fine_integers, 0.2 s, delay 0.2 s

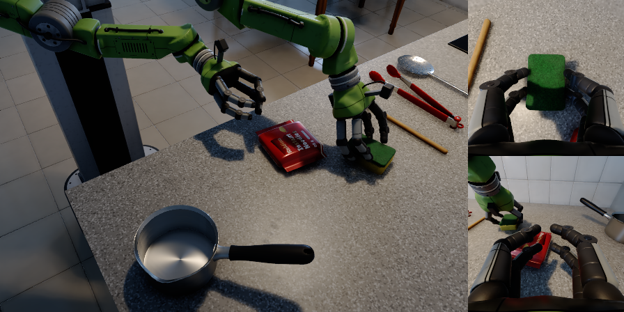R 615 204 99, 98 12 -18, 13 -99 5, 13, tips 18 -15 146, 18 14 147, -18 14 147, -18 -14 147. L 801 383 32, 54 15 -83, 27 -96 0, 54, tips 18 35 147, 18 -35 146, -18 -37 147, -18 37 147. Camera 1124 -189 601, -58 39 -72, 56 83 1
61532,20404,9904,-23631,-2068,-19860,1311,1842,-1466,14634,1842,1445,14679,-1842,1435,14670,-1842,-1441,14670,80085,38313,3224,-29021,-4023,-8834,5398,1843,3524,14663,1842,-3474,14649,-1842,-3675,14653,-1842,3682,14654

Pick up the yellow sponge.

61536,20407,9907,-23631,-2066,-19859,1309,1842,-1473,14633,1842,1418,14692,-1842,1466,14699,-1842,-1471,14699,79568,38325,3174,-29022,-4025,-8833,5620,1842,3612,14734,1842,-3619,14647,-1842,-3515,14652,-1842,3527,14651
